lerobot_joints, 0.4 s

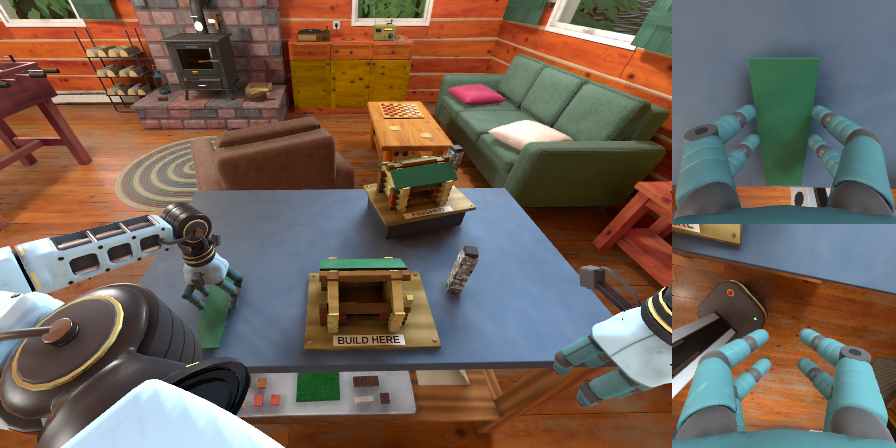R joints 84 39 -73 111 -90 104 -71, 425 -118 191, 0 0 -100, 78 -62 0, 31, tips 19 -24 131, 19 24 131, -19 24 131, -19 -24 131. L joints 95 126 -115 123 -102 77 -49, 210 496 19, -5 -5 -100, 68 -74 0, 55, tips 18 35 131, 19 -36 131, -19 -36 131, -19 36 131. Torso joints 666. Base. Head 40 42. Camera 116 55 573, 57 48 -67, 64 -77 0
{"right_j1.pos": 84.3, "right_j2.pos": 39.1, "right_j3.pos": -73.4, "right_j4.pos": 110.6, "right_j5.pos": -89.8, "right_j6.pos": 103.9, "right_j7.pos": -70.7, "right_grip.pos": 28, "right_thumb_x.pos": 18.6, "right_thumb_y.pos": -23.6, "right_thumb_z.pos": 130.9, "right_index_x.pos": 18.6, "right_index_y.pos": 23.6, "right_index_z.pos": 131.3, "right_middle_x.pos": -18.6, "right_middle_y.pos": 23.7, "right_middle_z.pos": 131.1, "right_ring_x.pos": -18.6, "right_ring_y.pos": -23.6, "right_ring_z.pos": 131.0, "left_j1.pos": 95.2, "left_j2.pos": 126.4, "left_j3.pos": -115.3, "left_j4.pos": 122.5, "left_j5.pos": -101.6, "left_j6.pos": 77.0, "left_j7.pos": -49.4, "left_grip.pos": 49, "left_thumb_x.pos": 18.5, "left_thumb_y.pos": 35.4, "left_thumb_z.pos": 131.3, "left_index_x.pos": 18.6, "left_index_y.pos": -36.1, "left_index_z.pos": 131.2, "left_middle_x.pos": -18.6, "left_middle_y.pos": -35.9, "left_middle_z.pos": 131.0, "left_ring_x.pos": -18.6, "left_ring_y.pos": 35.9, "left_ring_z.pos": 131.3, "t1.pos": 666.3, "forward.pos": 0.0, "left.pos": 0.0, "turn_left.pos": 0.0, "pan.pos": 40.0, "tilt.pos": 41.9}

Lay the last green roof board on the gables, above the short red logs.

{"right_j1.pos": 84.3, "right_j2.pos": 39.1, "right_j3.pos": -73.4, "right_j4.pos": 110.6, "right_j5.pos": -89.8, "right_j6.pos": 103.9, "right_j7.pos": -70.7, "right_grip.pos": 28, "right_thumb_x.pos": 18.7, "right_thumb_y.pos": -23.6, "right_thumb_z.pos": 130.9, "right_index_x.pos": 18.6, "right_index_y.pos": 23.3, "right_index_z.pos": 131.3, "right_middle_x.pos": -18.6, "right_middle_y.pos": 24.0, "right_middle_z.pos": 131.0, "right_ring_x.pos": -18.6, "right_ring_y.pos": -23.9, "right_ring_z.pos": 130.9, "left_j1.pos": 95.3, "left_j2.pos": 126.9, "left_j3.pos": -114.1, "left_j4.pos": 123.0, "left_j5.pos": -101.1, "left_j6.pos": 78.3, "left_j7.pos": -49.5, "left_grip.pos": 35, "left_thumb_x.pos": 18.5, "left_thumb_y.pos": 25.9, "left_thumb_z.pos": 130.0, "left_index_x.pos": 18.6, "left_index_y.pos": -21.2, "left_index_z.pos": 128.8, "left_middle_x.pos": -18.6, "left_middle_y.pos": -21.1, "left_middle_z.pos": 129.2, "left_ring_x.pos": -18.6, "left_ring_y.pos": 21.8, "left_ring_z.pos": 129.2, "t1.pos": 666.2, "forward.pos": 0.0, "left.pos": 0.0, "turn_left.pos": 0.0, "pan.pos": 39.9, "tilt.pos": 41.9}
